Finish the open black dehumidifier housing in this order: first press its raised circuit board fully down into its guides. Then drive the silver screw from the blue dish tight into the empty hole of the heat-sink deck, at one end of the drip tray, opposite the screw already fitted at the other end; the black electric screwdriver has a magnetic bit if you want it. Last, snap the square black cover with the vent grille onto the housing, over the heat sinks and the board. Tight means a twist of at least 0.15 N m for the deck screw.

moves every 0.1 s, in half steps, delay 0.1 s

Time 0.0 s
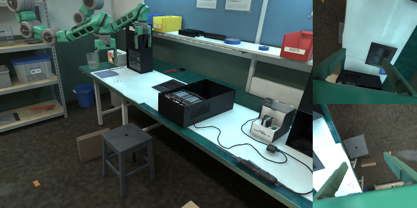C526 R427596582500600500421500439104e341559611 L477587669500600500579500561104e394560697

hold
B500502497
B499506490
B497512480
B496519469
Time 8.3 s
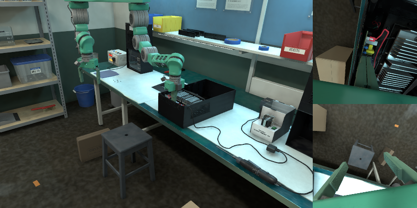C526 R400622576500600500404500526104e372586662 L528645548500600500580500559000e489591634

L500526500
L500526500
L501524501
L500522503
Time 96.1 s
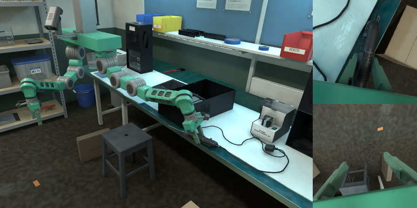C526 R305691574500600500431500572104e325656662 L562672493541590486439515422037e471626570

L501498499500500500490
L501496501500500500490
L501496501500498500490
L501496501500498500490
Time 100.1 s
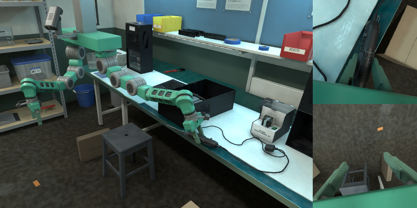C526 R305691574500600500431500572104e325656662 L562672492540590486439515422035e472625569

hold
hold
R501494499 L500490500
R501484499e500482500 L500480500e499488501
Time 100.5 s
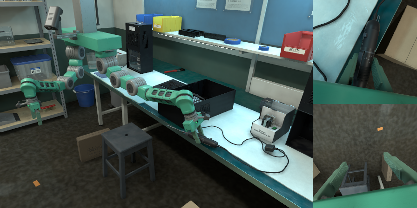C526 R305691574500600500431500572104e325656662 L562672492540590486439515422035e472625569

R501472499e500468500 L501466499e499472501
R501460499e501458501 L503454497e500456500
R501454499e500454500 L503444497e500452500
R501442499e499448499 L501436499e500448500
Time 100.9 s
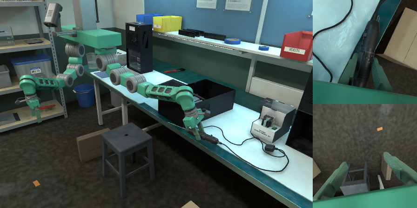C526 R305685574500600500431500572104e325651662 L562666493540590486439515422035e471620569

R501440499e499444499 L501434499e500446500
R501446499e500448500 L501442499e499450501
R500452500e500450500 L501448499e499452501
R500452500e500450500 L500448500e499452501
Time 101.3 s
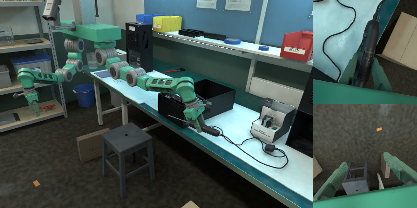C526 R305674574500600500431500572104e325641662 L562654492540590486439515422035e472610569

R500450500e500450500 L500446500e499450501
R501450499e500450500 L501446499e499450501
R501450499e500450500 L501448499e500452500
R501450499e500450500 L501448499e500452500
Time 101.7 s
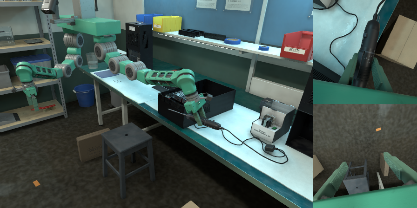C526 R305665574500600500431500572104e325631662 L562645493540590486439515422035e472600569

R501452499e500452500 L501448499e499452501
R501454499e500454500 L501450499e499454501
R501456499e500456500 L501450499e499456501
R501456499e500456500 L501452499e497458500
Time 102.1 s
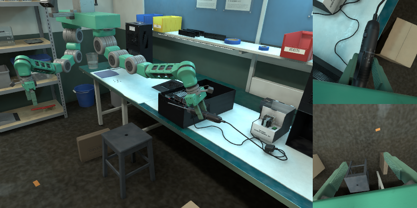C526 R305655574500600500431500572104e325622662 L562635493540590486439515422035e472591569

R501456499e500456500 L501452499e499456499
R501456499e500456500 L500454497e497458500
R501456499e500458500 L500452497e497458500
R500458500e500458500 L501454499e499460501
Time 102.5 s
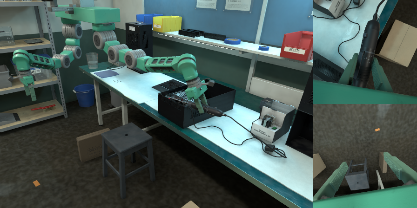C526 R305647574500600500431500572104e325613662 L562627493540590486439515422035e472582569

R500464500e501460501 L501460499e499462501
R501474499e500466503 L501470499e499466501
R501486499 L500482500e497478503
Le497492503
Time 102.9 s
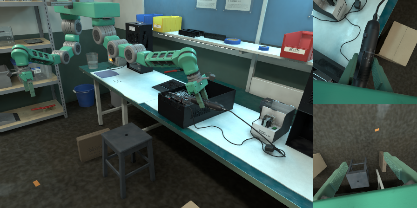C526 R305640574500600500431500572104e325606662 L562621493540590486439515422035e472575569

hold
hold
hold
hold
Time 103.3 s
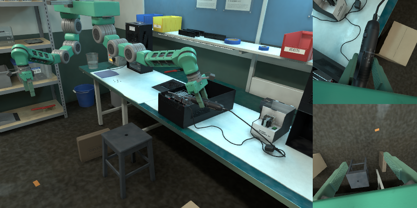C526 R305640574500600500431500572104e325604662 L562621493540590486439515422035e471574570

hold
hold
hold
hold
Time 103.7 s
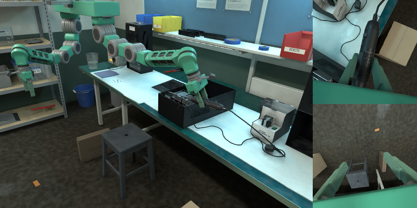C526 R305640574500600500431500572104e325604662 L562620493540590486439515422035e471574570

hold
hold
hold
hold
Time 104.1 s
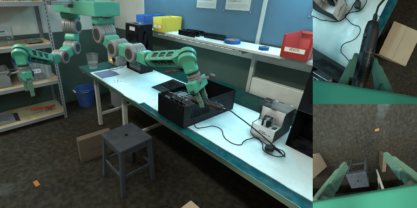C526 R305640574500600500431500572104e325604662 L562620493540590486439515422035e471574570

hold
hold
hold
hold
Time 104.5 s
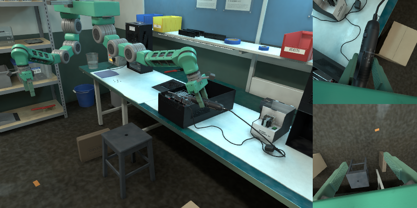C526 R305640574500600500431500572104e325604662 L562620493540590486439515422035e471574570

hold
hold
hold
hold
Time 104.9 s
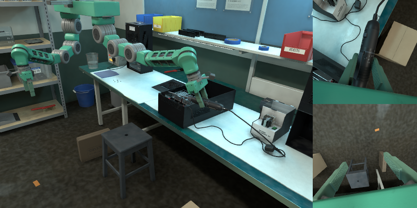C526 R305640574500600500431500572104e325604662 L562620493540590486439515422035e471574570

hold
hold
hold
hold
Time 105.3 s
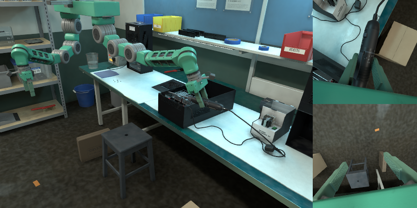C526 R305640574500600500431500572104e325604662 L562620493540590486439515422035e471574570

hold
hold
hold
hold
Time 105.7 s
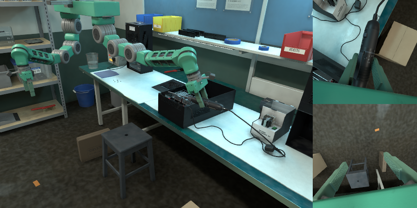C526 R305640574500600500431500572104e325604662 L562620493540590486439515422035e471574570

hold
hold
hold
hold
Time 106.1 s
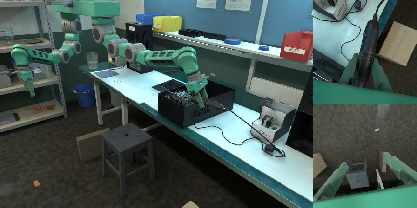C526 R305640574500600500431500572104e325604662 L562620493540590486439515422035e471574570

hold
hold
hold
hold
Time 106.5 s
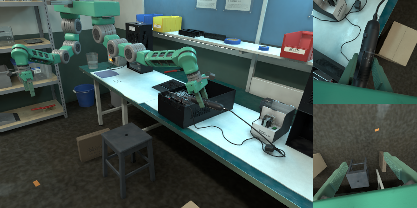C526 R305640574500600500431500572104e325604662 L562620493540590486439515422035e471574570

hold
hold
hold
hold
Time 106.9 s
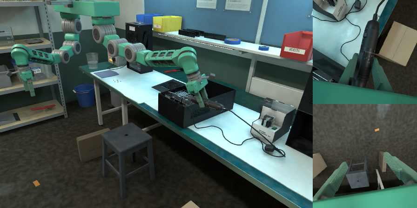C526 R305640574500600500431500572104e325604662 L562620493540590486439515422035e471574570

hold
hold
hold
hold
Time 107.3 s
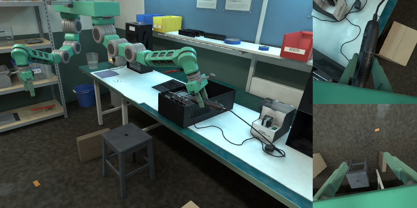C526 R305640574500600500431500572104e325604662 L562620493540590486439515422035e471574570

hold
hold
hold
hold
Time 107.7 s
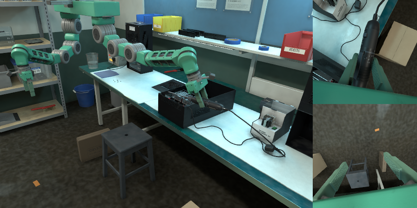C526 R305640574500600500431500572104e325604662 L562620493540590486439515422035e471574570

hold
hold
hold
hold
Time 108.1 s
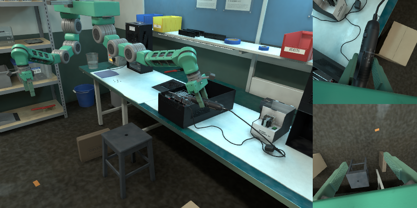C526 R305640574500600500431500572104e325604662 L562620493540590486439515422035e471574570

hold
hold
hold
hold
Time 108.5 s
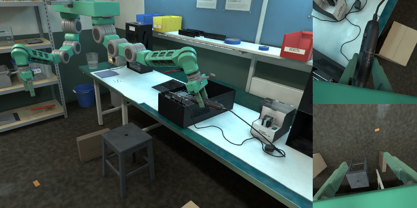C526 R305640574500600500431500572104e325604662 L562620493540590486439515422035e471574570

hold
hold
hold
hold
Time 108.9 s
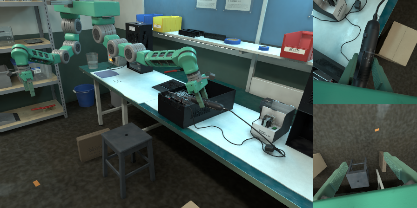C526 R305640574500600500431500572104e325604662 L562620493540590486439515422035e471574570

L501486504496498493500
L501474513491494487500
L499466523487492482500
L500464527485488481500
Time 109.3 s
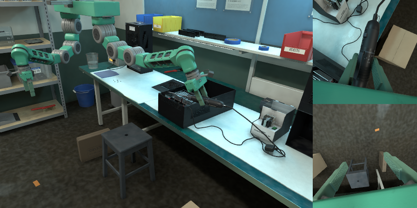C526 R305640574500600500431500572104e325604662 L562617494545588484442515420035e470579571

L505462528484486480500
L507462529484486480500
L509462530485486478500
L510462532485486478500
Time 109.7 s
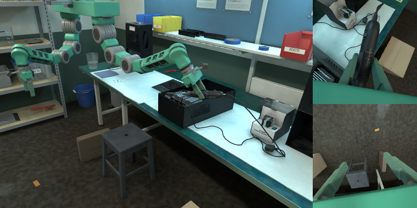C526 R305640574500600500431500572104e325604662 L562611500558579479451513414035e465592577

L510464532487486480500
L511464533488486478500
L514464533488484478500
L514464533488484475500
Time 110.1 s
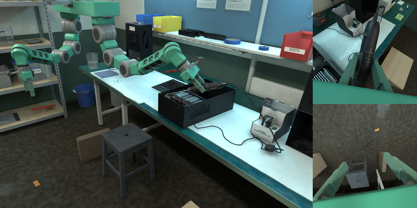C526 R305640574500600500431500572104e325604662 L564604507570568479461512409035e461600581

L513466532490484477500
L513468534490484477500
L516464535491484476500
L516466535491484476500
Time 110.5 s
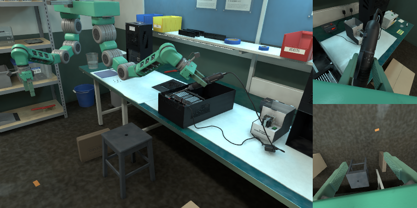C526 R305640574499600500431500572104e325604662 L567598513581555483473510404035e457606584

L516466535491484476500
L514466536493484474500
L516462537494484473500
L514470536495484474500
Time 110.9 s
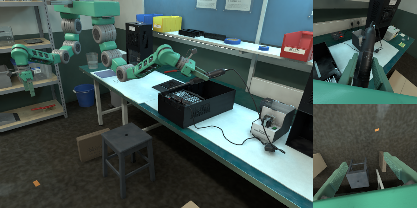C526 R305640574500600500431500572104e325604662 L570592520590542489484508402036e455610587

L517470536495484474500
L517468536495482474500
L516472535495484474500
L514474533497484476500
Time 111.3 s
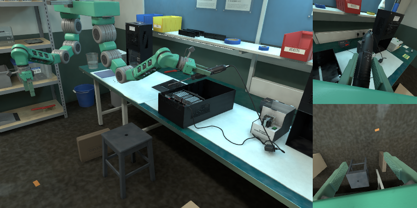C526 R305640574500600500431500572104e325604662 L573588527596527498496507400036e453613589

L512480527498486480500
L509482522499490484500
L505486512499494490500
hold
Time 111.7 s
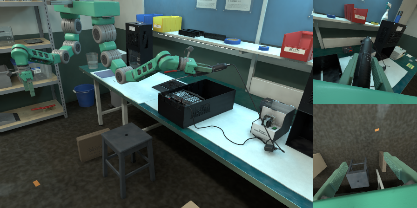C526 R305640574500600500431500572104e325604662 L575584532598517505504506400035e453614590

hold
hold
hold
L500498500500498497500
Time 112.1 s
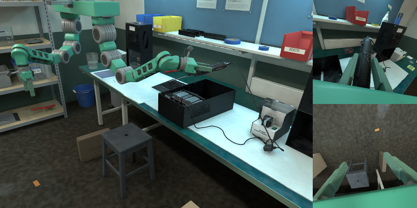C526 R305640574500600500431500572104e325604662 L575584532599516506505506400035e453614590

L501500501
hold
hold
hold
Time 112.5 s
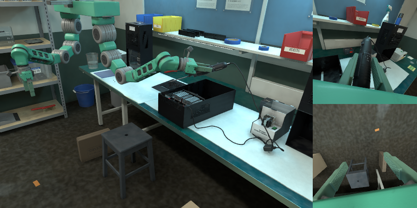C526 R305640574500600500431500572104e325604662 L575585533599515506506506400035e453615590

hold
hold
hold
hold
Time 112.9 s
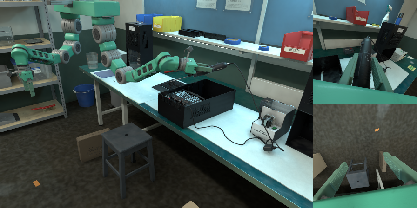C526 R305640574500600500431500572104e325604662 L575585533599515506506506400035e453615590

hold
hold
hold
hold
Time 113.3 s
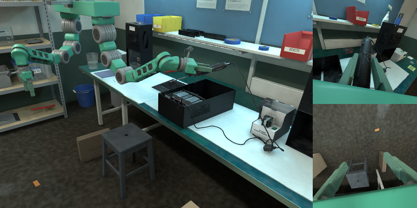C526 R305640574500600500431500572104e325604662 L575585533599515506506506400035e453615590

hold
hold
hold
hold
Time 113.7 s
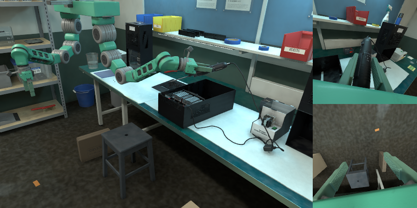C526 R305640574500600500431500572104e325604662 L575585533599515506506506400035e453615590

hold
hold
hold
hold
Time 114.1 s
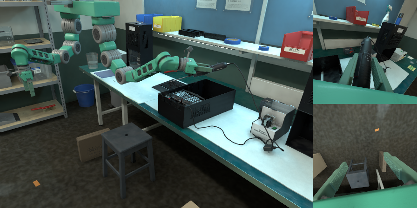C526 R305640574500600500431500572104e325604662 L575585533599515506506506400035e453615590

hold
hold
hold
hold
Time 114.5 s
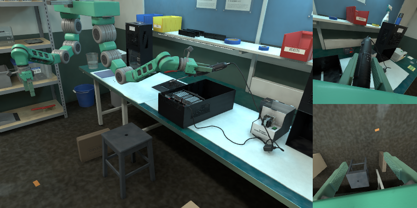C526 R305640574500600500431500572104e325604662 L575585533599515506506506400035e453615590

hold
hold
hold
hold
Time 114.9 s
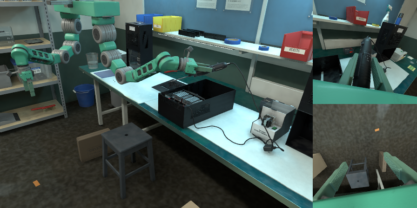C526 R305640574500600500431500572104e325604662 L575585533599515506506506400035e453615590

hold
hold
hold
hold
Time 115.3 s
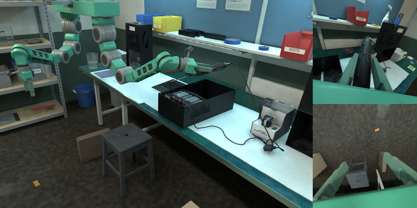C526 R305640574500600500431500572104e325604662 L575585533599515506506506400035e453615590

hold
hold
hold
hold
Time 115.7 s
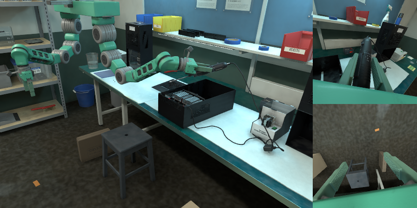C526 R305640574500600500431500572104e325604662 L575585533599515506506506400035e453615590

hold
hold
hold
hold
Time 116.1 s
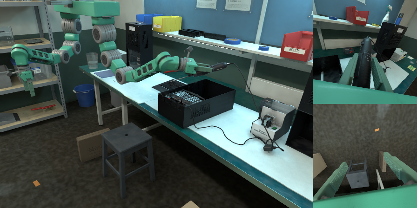C526 R305640574500600500431500572104e325604662 L575585533599515506506506400035e453615590

hold
hold
hold
hold
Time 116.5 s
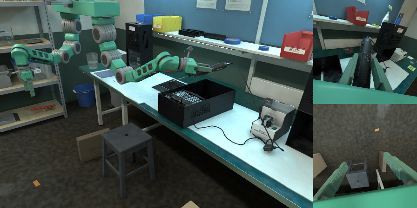C526 R305640574500600500431500572104e325604662 L575585533599515506506506400035e453615590

hold
hold
hold
hold
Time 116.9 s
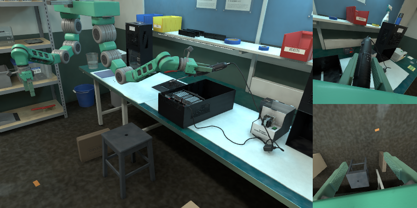C526 R305640574500600500431500572104e325604662 L575585533599515506506506400035e453615590

hold
hold
hold
hold
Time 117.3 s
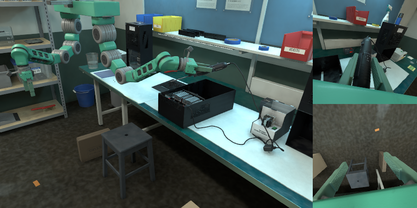C526 R305640574500600500431500572104e325604662 L575585533599515506506506400035e453615590

hold
hold
hold
hold
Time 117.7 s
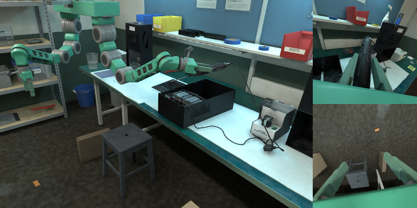C526 R305640574500600500431500572104e325604662 L575585533599515506506506400035e453615590

hold
hold
hold
hold
